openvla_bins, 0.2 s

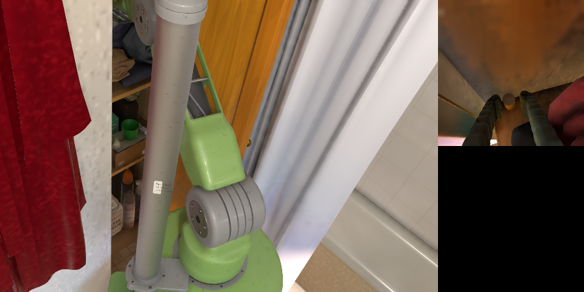R -509 -149 1298, -62 74 27, -59 -67 46, 38. Camera 1930, 18 -69 -70

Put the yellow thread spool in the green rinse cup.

127 129 127 130 128 127 69
